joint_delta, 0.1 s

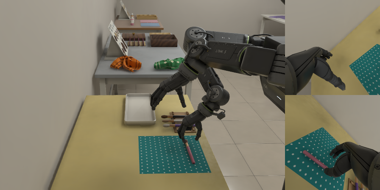R joints 98 15 -124 123 41 -75 122, 418 -4 64, 0 0 -100, 100 5 0, 40, tips 12 13 104, 20 66 106, 5 65 105, -8 34 55, -18 33 50. L joints 119 42 -110 115 73 -70 77, 525 125 270, 0 0 -100, -100 0 0, 81, tips 13 10 103, 18 -89 104, 3 -89 105, -11 -90 102, -24 -88 86. Torso joints 689. Base. Camera 635 969 663, -3 -92 -39, -100 3 1

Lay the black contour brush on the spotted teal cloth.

R546568461547458592414499t500500500r500500499l501500499 L499500499500499501501500 T501 B500500500
